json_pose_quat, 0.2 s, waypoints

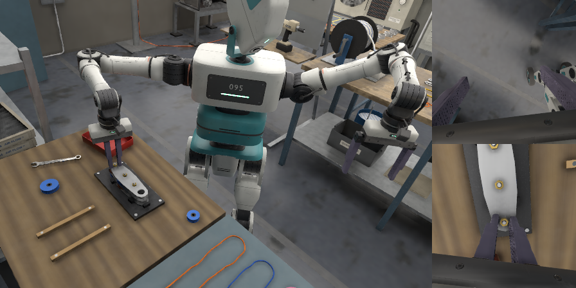R 342 -387 71, 0 0 -100, 58 -82 0, 19. L 399 429 242, 0 0 -100, 0 -100 0, 128. Base. Camera 1155 -7 845, -79 -3 -61, -11 99 9
{"right": {"position": [0.342, -0.387, 0.071], "rotation": [0.002, 0.953, 0.304, 0.002], "gripper": 0.019}, "left": {"position": [0.399, 0.429, 0.242], "rotation": [0.000, -1.000, -0.001, 0.000], "gripper": 0.128}, "base": [0.000, 0.000, 0.000]}

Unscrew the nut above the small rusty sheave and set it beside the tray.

{"right": {"rotation": [0.000, 0.998, 0.071, 0.001]}, "left": {"position": [0.398, 0.429, 0.242]}}
